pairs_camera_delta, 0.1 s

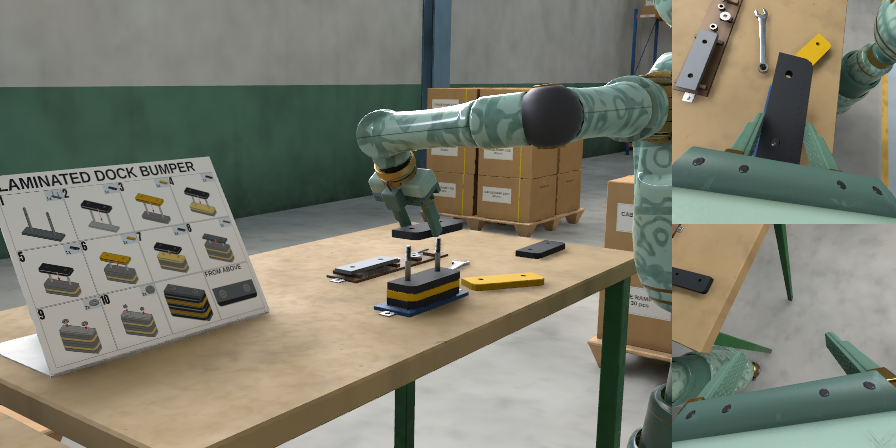R 823 -119 2149, -57 80 22, 14 -17 98, 110. L 151 4 1463, 36 73 58, 77 12 -63, 54. Base. Camera 403, 0 -98 -17

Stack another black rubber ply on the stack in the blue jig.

R: position x=+0 y=+0 z=+0 | L: position x=-6 y=+9 z=-6 rotation rx=+0.0 ry=+0.5 rz=+0.1 grip=-7 | base forward=+0 left=+0 turn_left=+0.0
